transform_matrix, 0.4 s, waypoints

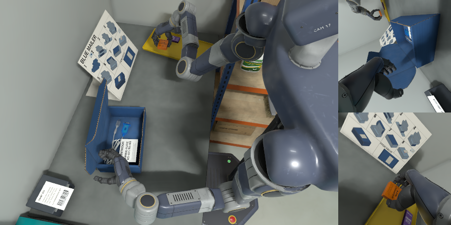R 405 -564 897, 0 0 -100, 100 -8 0, 45, tips 16 15 124, 21 75 126, 4 75 125, -13 74 122, -27 71 110. L 548 152 973, 94 -9 -32, 10 100 1, 59, tips 15 -10 125, 21 -84 125, 4 -84 125, -13 -85 122, -27 -87 109. Base. Camera 302 390 1760, 3 -52 -85, -100 -8 1
right matrix: 0.079 0.997 0.002 0.405 0.997 -0.079 0.004 -0.564 0.004 0.002 -1.000 0.897; gripper: 0.045; thumb: 0.016 0.015 0.124; index: 0.021 0.075 0.126; middle: 0.004 0.075 0.125; ring: -0.013 0.074 0.122; little: -0.027 0.071 0.110
left matrix: -0.318 0.097 0.943 0.548 0.037 0.995 -0.090 0.152 -0.947 0.006 -0.320 0.973; gripper: 0.059; thumb: 0.015 -0.010 0.125; index: 0.021 -0.084 0.125; middle: 0.004 -0.084 0.125; ring: -0.013 -0.085 0.122; little: -0.027 -0.087 0.109
base: 0.000 0.000 0.000

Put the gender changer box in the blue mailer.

right matrix: 0.041 0.999 0.002 0.495 0.999 -0.041 0.003 -0.426 0.003 0.001 -1.000 0.910; gripper: 0.030; thumb: 0.014 0.032 0.121; index: 0.021 0.067 0.124; middle: 0.004 0.069 0.124; ring: -0.012 0.072 0.122; little: -0.027 0.071 0.109
left matrix: -0.318 0.097 0.943 0.548 0.036 0.995 -0.090 0.153 -0.947 0.005 -0.320 0.973; ring: -0.012 -0.085 0.121
